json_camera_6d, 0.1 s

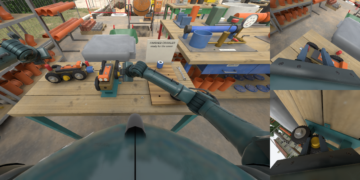R -97 -106 604, -57 -3 82, 1 100 5, 26. L -544 -192 541, -41 -17 90, 87 -37 32, 44. Base. Head 0 50. Camera 1296, 0 -64 -77
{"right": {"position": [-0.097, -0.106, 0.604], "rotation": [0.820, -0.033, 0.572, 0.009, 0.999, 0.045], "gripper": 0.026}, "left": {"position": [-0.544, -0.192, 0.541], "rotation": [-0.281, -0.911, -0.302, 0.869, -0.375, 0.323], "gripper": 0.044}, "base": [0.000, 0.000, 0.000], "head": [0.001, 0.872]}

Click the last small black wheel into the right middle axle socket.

{"right": {"position": [-0.116, -0.107, 0.603], "rotation": [0.798, -0.036, 0.602, 0.010, 0.999, 0.046], "gripper": 0.000}, "left": {"position": [-0.545, -0.191, 0.542], "rotation": [-0.282, -0.911, -0.301, 0.869, -0.375, 0.322], "gripper": 0.044}, "base": [0.000, 0.000, -0.001], "head": [0.001, 0.871]}
